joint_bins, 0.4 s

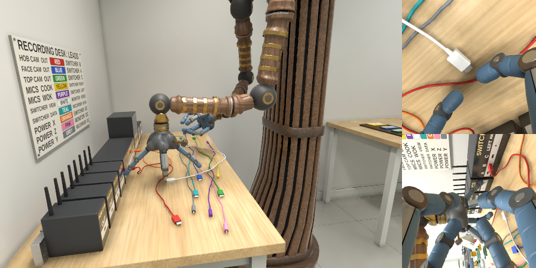R joints -62 -37 7 107 -105 -26 -20, 437 -2 176, 85 50 -16, -45 56 -70, 38, tips 0 -29 179, 29 0 179, 0 29 179, -29 0 179. L joints -11 2 12 92 -1 -94 -87, 558 249 42, 1 0 -100, -8 100 0, 31, tips 0 25 163, 146 0 157, 0 -25 163, -148 0 155. Torso joints 599. Base. Camera 535 1170 436, -14 -96 -25, -99 15 -3

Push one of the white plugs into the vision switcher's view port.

128 128 128 128 128 128 128 49 128 128 128 128 128 128 128 128 128 128 128 128 128 124 127 117 129 144 130 41 128 128 128 128 128 128 128 128 128 134 129 135 128 128 128 128
